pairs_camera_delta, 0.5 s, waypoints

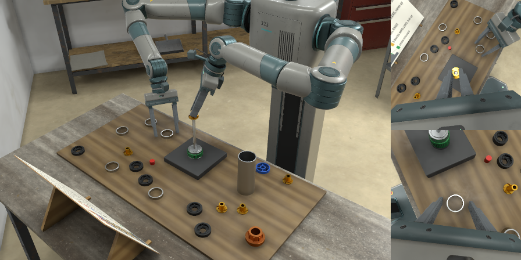R -118 7 1687, 13 97 23, -97 17 -18, 78. L -3 -65 1437, -35 75 56, 6 -58 81, 18. Base. Camera 1913, -4 -81 -58

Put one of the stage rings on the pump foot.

R: position x=+1 y=+0 z=+0 grip=-37 | L: position x=+0 y=+2 z=+2 rotation rx=+0.0 ry=-0.2 rz=+0.3 grip=-9 | base forward=+0 left=+0 turn_left=+0.0
